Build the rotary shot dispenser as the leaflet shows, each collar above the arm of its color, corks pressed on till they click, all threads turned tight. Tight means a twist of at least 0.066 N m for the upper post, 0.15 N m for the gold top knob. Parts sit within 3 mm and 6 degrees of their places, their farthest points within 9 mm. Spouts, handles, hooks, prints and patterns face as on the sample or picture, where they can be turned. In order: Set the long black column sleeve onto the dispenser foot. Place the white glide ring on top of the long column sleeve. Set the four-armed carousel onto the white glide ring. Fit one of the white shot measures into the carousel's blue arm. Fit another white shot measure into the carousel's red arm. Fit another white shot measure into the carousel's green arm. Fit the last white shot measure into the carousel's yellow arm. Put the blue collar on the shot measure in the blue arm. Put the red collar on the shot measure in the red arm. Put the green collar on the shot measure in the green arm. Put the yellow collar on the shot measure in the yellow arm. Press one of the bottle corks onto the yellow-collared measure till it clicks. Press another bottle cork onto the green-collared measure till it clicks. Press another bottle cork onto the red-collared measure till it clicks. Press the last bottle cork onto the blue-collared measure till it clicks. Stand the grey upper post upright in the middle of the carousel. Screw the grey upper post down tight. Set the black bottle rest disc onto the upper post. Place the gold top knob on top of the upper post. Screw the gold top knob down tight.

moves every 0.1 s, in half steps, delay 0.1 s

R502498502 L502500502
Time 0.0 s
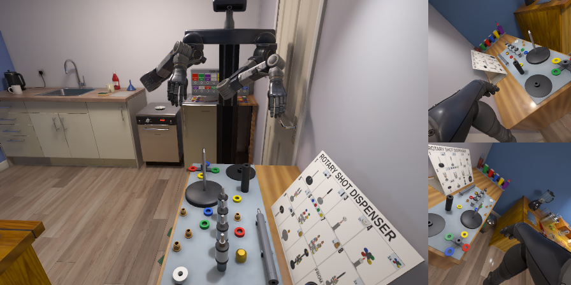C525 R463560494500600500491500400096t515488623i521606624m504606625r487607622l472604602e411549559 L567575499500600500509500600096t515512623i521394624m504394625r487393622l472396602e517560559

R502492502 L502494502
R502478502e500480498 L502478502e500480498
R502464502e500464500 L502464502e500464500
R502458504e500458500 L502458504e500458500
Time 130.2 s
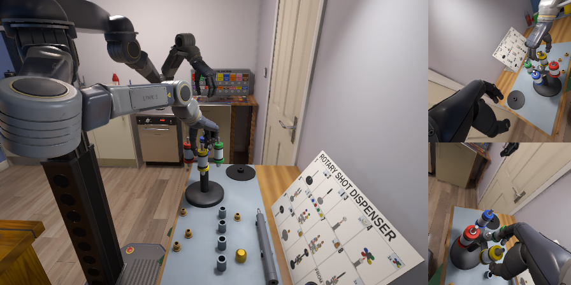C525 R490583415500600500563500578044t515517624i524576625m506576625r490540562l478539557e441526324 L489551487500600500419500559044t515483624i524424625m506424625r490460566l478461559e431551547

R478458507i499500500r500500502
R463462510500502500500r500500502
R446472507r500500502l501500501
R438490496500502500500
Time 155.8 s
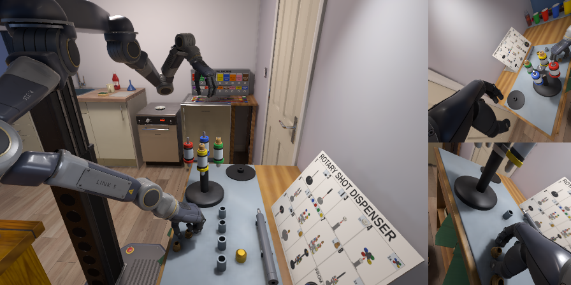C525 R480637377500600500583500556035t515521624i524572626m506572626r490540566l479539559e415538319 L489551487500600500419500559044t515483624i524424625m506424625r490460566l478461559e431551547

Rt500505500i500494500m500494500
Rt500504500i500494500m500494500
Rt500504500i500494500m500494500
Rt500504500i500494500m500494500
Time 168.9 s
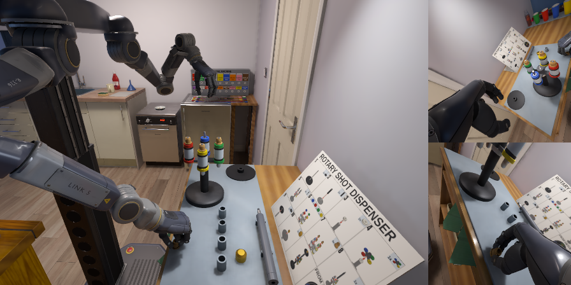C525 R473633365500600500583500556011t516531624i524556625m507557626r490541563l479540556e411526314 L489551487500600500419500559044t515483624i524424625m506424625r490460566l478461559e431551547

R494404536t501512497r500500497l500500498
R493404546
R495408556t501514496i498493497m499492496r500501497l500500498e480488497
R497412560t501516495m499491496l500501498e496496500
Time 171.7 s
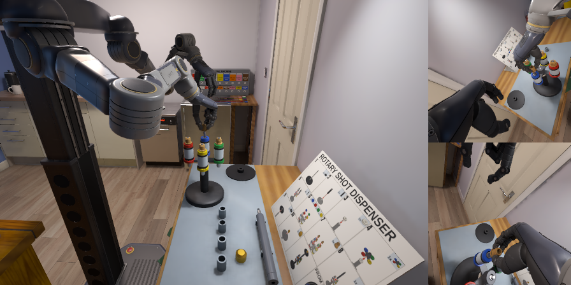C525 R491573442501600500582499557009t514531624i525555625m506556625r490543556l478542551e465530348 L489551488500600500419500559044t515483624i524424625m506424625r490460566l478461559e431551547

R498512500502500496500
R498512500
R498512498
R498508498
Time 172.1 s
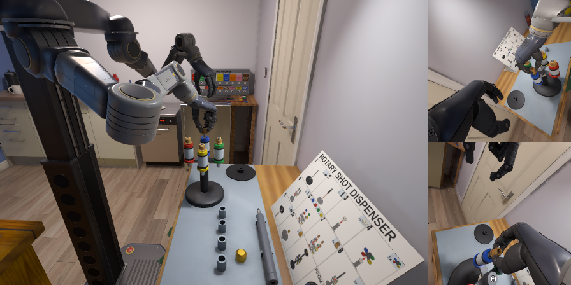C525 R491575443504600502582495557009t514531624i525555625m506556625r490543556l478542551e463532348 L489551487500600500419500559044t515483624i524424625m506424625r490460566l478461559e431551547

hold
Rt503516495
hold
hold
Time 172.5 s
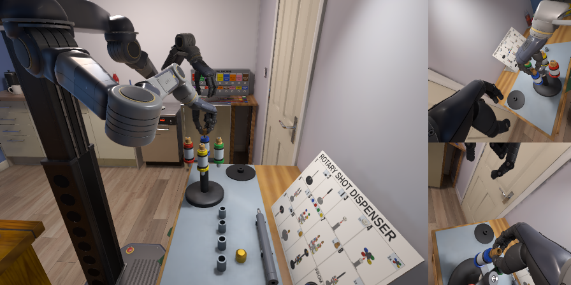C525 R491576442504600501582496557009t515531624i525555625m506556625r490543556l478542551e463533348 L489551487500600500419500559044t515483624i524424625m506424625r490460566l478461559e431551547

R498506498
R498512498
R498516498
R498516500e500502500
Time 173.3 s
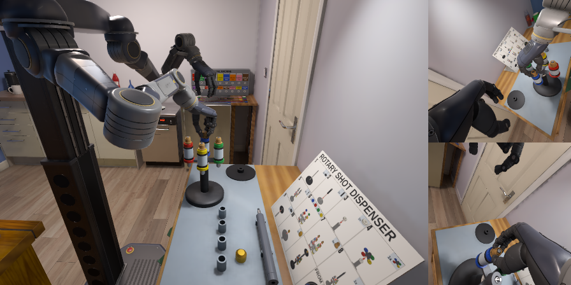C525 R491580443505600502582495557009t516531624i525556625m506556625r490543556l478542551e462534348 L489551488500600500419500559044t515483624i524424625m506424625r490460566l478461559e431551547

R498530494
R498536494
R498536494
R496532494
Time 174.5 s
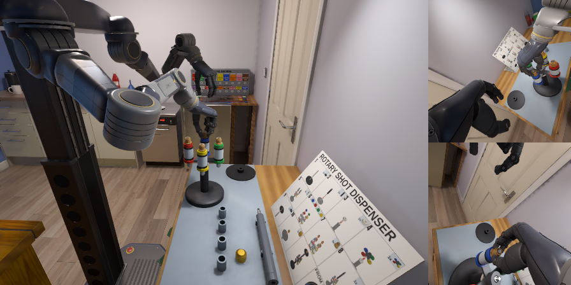C525 R491580442504600502581496558009t516531624i524556626m506555625r490543556l478542551e462535347 L489551487500600500419500559044t515483624i524424625m506424625r490460566l478461559e431551547

hold
Rt501513496i499494497m500494497
Rt500504499i500498499m500498499
Rt500499500i500501500m500501500
Rt500498500i499502500m500502500
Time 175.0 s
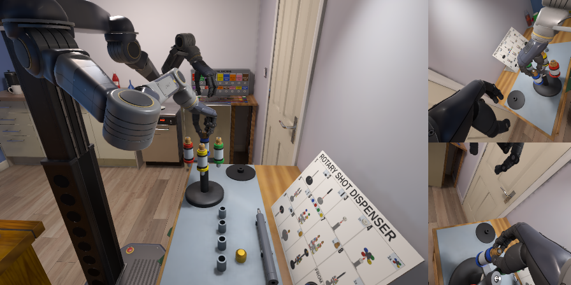C525 R491580442504600502581496558010t516531625i524556625m506556625r490543556l478542551e462535347 L489551487500600500419500559044t515483624i524424625m506424625r490460566l478461559e431551547

Rt500497500i500504500m500503500
Rt500496500i500504500m500504500
Rt500490500i500515500m500516500r500500503l500498504
Rt500489500i500516500m500517500r500499504l500499503
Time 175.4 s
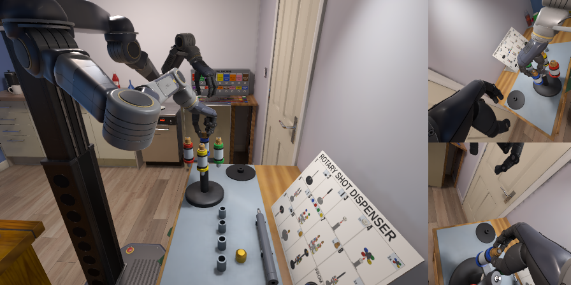C525 R491580442504600502581496558017t516527625i524560626m506559625r490543556l478542551e462535347 L489551487500600500419500559044t515483624i524424625m506424625r490460566l478461559e431551547

Rt500493500r500498507l501498506
Rr500499504
Rr500501504l500500503
Rm501500500r500500502l500500502
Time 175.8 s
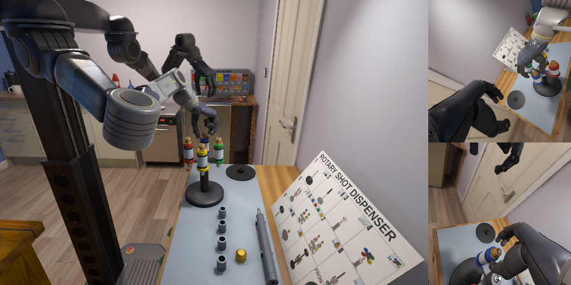C525 R491580442504600502581496558042t515518625i524575626m506575625r490541562l479539556e462534347 L489551487500600500419500559044t515483624i524424625m506424625r490460566l478461559e431551547

R498496500r500500502l500500502
R496484500l501499502e506486500
R498470496r500500501e508478500
R507462488500504500500r500499501e506476494
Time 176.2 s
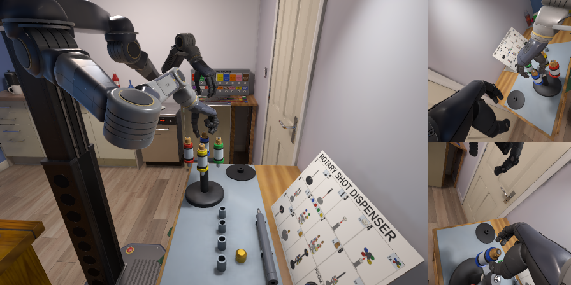C525 R491578443504600502581496558043t515518625i524576626m507575625r490541564l478539559e463533347 L489551487500600500419500559044t515483624i524424625m506424625r490460566l478461559e431551547

R523462475500510500500
R539474454500516500500r500499501
R552492435500522502500
R558510423500524502500
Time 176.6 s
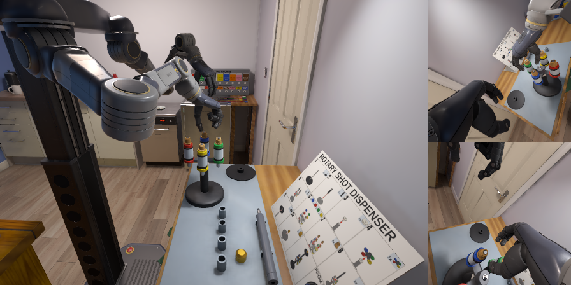C525 R496571437504600501585496553043t516518625i524576626m507575625r490540566l479539559e462529344 L489551488500600500419500559044t515483624i524424625m506424625r490460566l478461559e431551547

R558526421500522502500e466504464
R554538423500522500500e466508468
R550544423500522500500
R546550425500520502500
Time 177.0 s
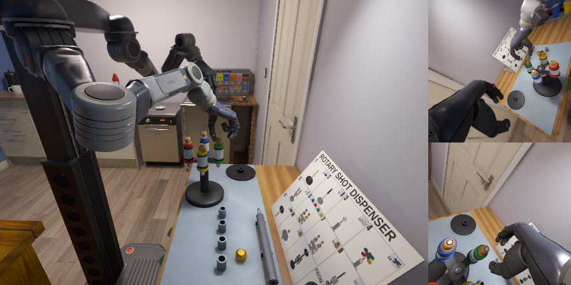C525 R509576420503600501593497537043t516518625i524576626m507575625r490540566l479539560e455530336 L489551487500600500419500558044t515483624i524424625m506424625r490460566l478461559e431551547

R544552427500520500500
R542556428498518500500e477518489
R540558430498518500500e482516493
R540560430500518500500e484518497
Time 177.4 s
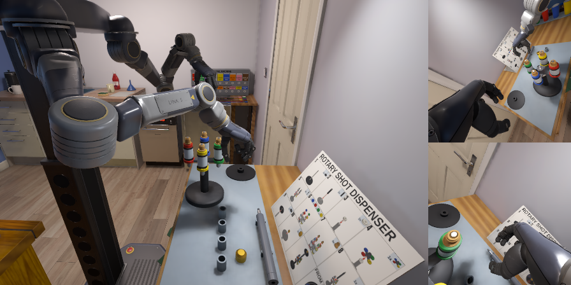C525 R520588404502600500597498523043t516518625i524576626m507575625r490540566l479539560e448535332 L489551487500600500419500559044t515483624i524424625m506424625r490460566l478461559e431551547

R540562432500516500500
R538564432500516500500
R536566434500516500500
R534568436500516500500
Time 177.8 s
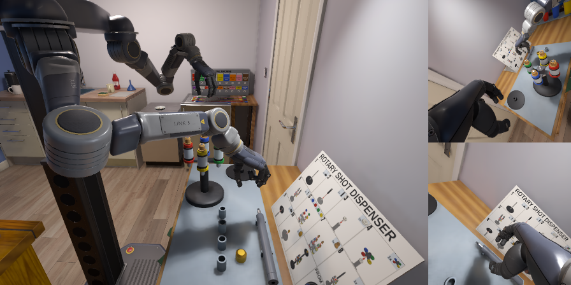C525 R529602389501600500599499510043t516518625i524576626m507575625r490540566l479539560e445540332 L489551487500600500419500559044t515483624i524424625m506424625r490460566l478461559e431551547

R533570442500514500500e507518518
R529572450500512500500
R524568459498510500500
R513552475
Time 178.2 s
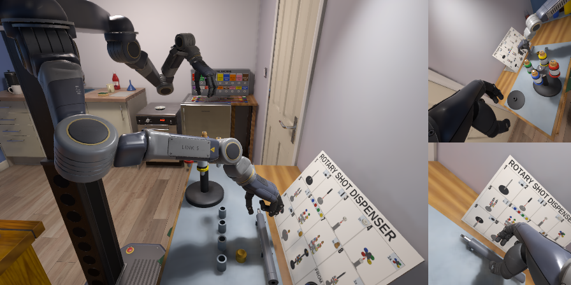C525 R537618376500600500600500499043t516518625i524576626m507575625r490540566l479539560e446545336 L489551487500600500419500558044t515483624i524424625m506424625r490460566l478461559e431551547

R503534490500502498500
R498516496
hold
hold
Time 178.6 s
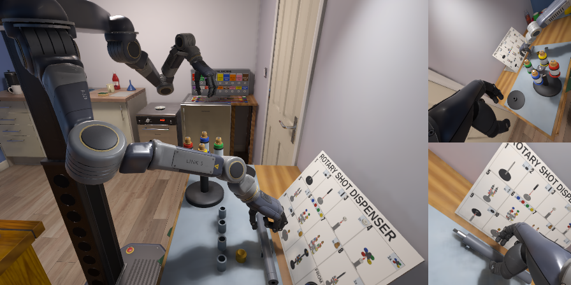C525 R539627373500600500600500497043t516518625i524576626m507575625r490540566l479539560e446548339 L489551487500600500419500559044t515483624i524424625m506424625r490460566l478461559e431551547

hold
R498514502
R498530502
R498536500
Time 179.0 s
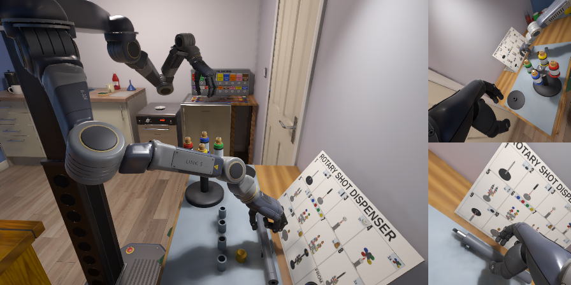C525 R539628372500600500600500497043t516518625i524576626m507575625r490540566l479539560e446549340 L489551487500600500419500559044t515483624i524424625m506424625r490460566l478461559e431551547

R498530500e511506515
R498516500
R498504500
hold
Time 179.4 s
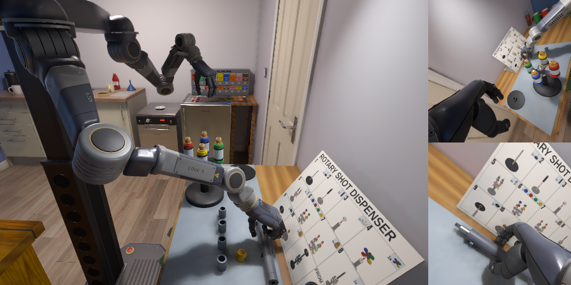C525 R539634373500600500600500497043t516518625i524576626m507575625r490540566l479539560e447550343 L489551487500600500419500558044t515483624i524424625m506424625r490460566l478461559e431551547

hold
Rt499505500i500495500m500496500
Rt499506500i500494500m500495500
Rt500506500
Rt500506500i500494500m500495500
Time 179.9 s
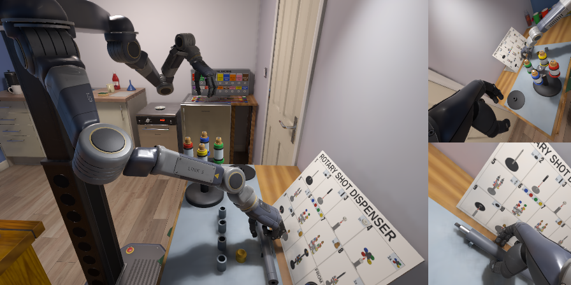C525 R539635373500600500600500497036t515521625i524572626m507572625r490540566l479539560e447550343 L489551487500600500419500559044t515483624i524424625m506424625r490460566l478461559e431551547

Rt500505500i500494500m500495500
Rt500505500i500494500m500495500
Rt500505500i500494500m500495500
Rt500501499i499499499m500495500
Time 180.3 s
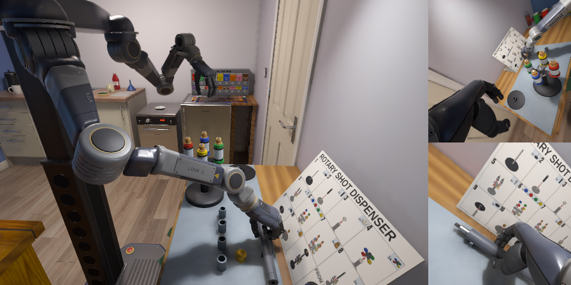C525 R539635373500600500600500497024t515527625i524566626m507567625r490540566l479539560e447550343 L489551487500600500419500559044t515483624i524424625m506424625r490460566l478461559e431551547

Rt500504499i499496499m500499500
Rt501512497i499493498m499496498r500500498l500501498
Rt502520494i499490497m499493496r500500497l501500497
Rt502522493i498489497m499491496
R496496500i498488496r500500497l501501497
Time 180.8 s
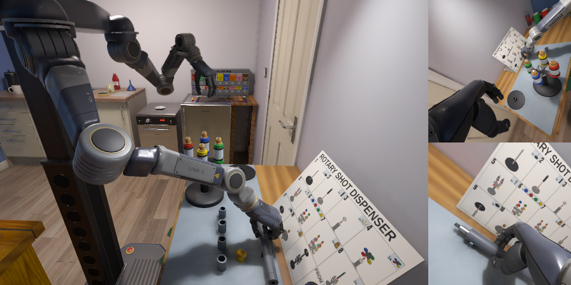C525 R539635373500600500600500497021t515529625i524565626m506565625r490540564l479539558e447550343 L489551487500600500419500559044t515483624i524424625m506424625r490460566l478461559e431551547

R498480500r500500497l501500497
R498458500
R498428502r500500497l500500498
R494406504502500500500e498462466
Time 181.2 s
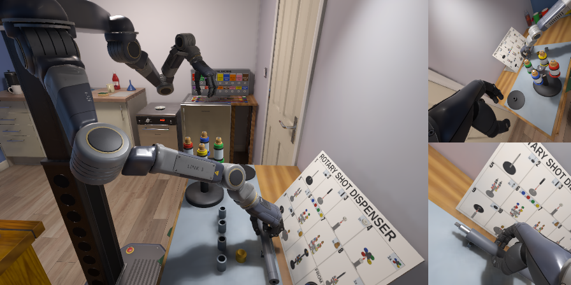C525 R539631373500600500600500497020t515529624i524564625m506565625r490540561l479539555e446549341 L489551487500600500419500559044t515483624i524424625m506424625r490460566l478461559e431551547

R489396515510498501500r500501497l500501498e496456462
R483396527518498503500e492462466
R480400539526496505500e488470473
R477404545530494504500i498489497r500501499l500501499e487476477
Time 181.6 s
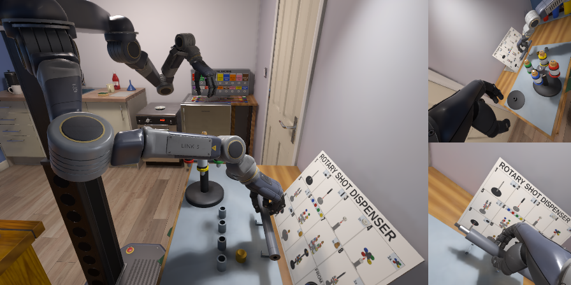C525 R537609376500600507600501497020t514529624i524564625m506565625r490540558l479540552e444541333 L489551487500600500419500559044t515483624i524424625m506424625r490460566l478461559e431551547

R471410550534494504500e483484479
R469416552536496504500e481492483
R469422550538496504500r499501499l500501499e481500489
R467428550538494504500e482506493
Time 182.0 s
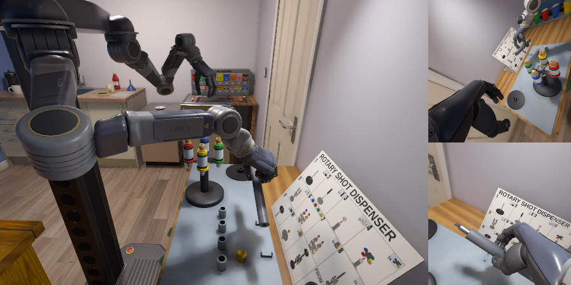C525 R531590387496595531600504502020t514530624i523564626m506565625r490541557l478541552e440538328 L489551487500600500419500559044t515483624i524424625m506424625r490460566l478461559e431551547

R465434548538494504500
R465438548536494504500
R465442546536494504500
R462446544538494504500
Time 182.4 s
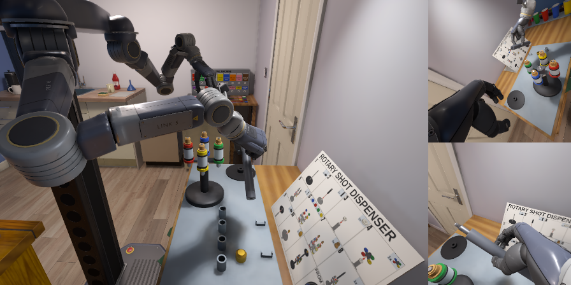C525 R524575399491582557600505507020t514530624i523564626m506565625r490542556l478542551e435541327 L489551487500600500419500559044t515483624i524424625m506424625r490460566l478461559e431551547

R462450542538494506500
R460454540538494506500e479530511 L496500498
R458458538538494504500 L495500486
R456460539536494504500 L494502470500496500500
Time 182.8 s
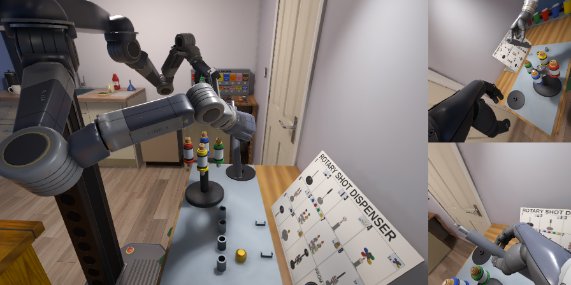C525 R516563409486562577599506513020t514530624i523564626m506565625r490542556l478542551e430548328 L489551487500600500419500558044t515483624i524424625m506424625r490460566l478461559e431551547

R456464537536494504500 L494504458500490500500e530492492
R456468535538494504500 L495504454500484500500
R454472535538494504500 L496502460500480500500
R452476533536494504500 L494500468500478500500
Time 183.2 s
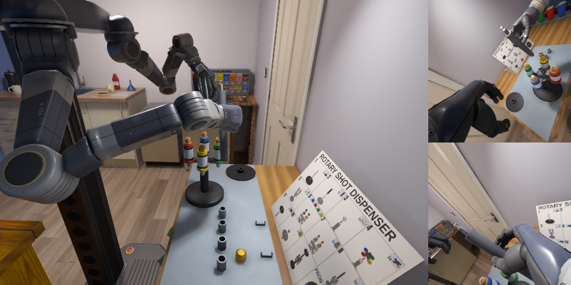C525 R506554418481538591598504519020t514530624i523564626m506565625r490542556l478542551e422558334 L489552479500600500415500553044t515483624i524424625m506424625r490460566l478461559e436550545

R448482531536494504500e454546545 L494502472500478500500
R447486527536494504500 L494502472500480500500
R455494521530496502500 L494502468500480500500
R465504514522496503500 L494504462500480498500
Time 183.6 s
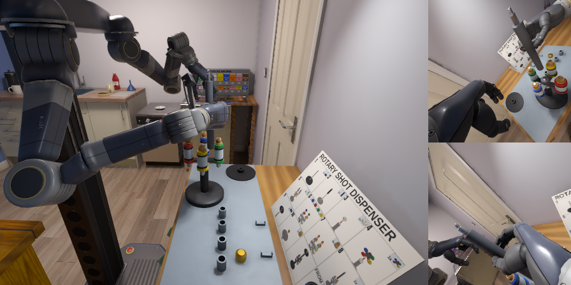C525 R495549425476511597597501524020t514530624i523564626m506565625r490542556l478542551e412569344 L488553472500600500408500538044t515483624i524424625m506424625r490460566l478461559e444549542

R480512507512498501500 L496504460500486498500
R492518502 L496502464500492500500
R496512500500498500500 L497500478
L496500494
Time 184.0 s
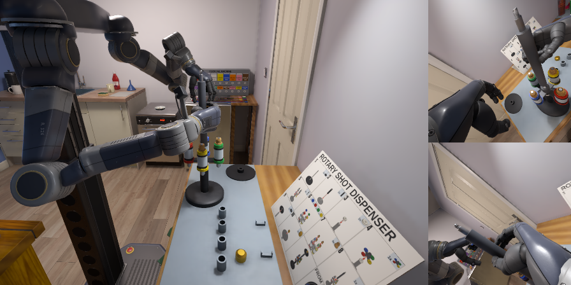C525 R491551427475500597597500525020t514530624i523564626m506565625r490542556l478542551e405574352 L488554464500600500404500528044t515483624i524424625m506424625r490460566l478461559e453547535

hold
hold
hold
hold
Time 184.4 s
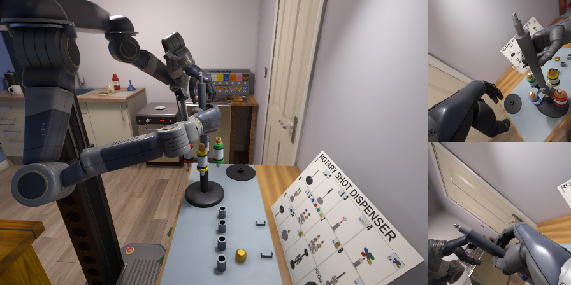C525 R491551427474500597597500526020t514530624i523564626m506565625r490542556l478542551e406574352 L487554464500600500404500527044t515483624i524424625m506424625r490460566l478461559e453547535

R498500500t503520494r500501499l501499502
hold
hold
Rl501498501
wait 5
R498500498500500502500
R496504498502500504500
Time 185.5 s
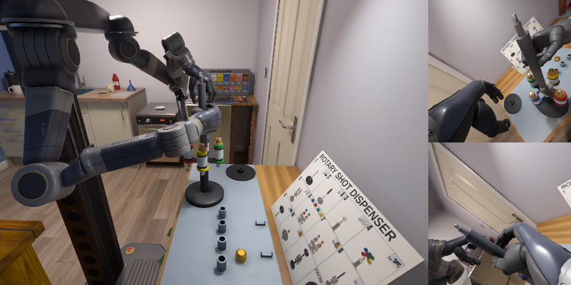C525 R491552427474500597597500526020t514529624i523564626m506565625r490543556l479539553e406574352 L487554463500600500404500527044t515483624i524424625m506424625r490460566l478461559e453547535

R496508498
R498510500
R498510500
R496510500
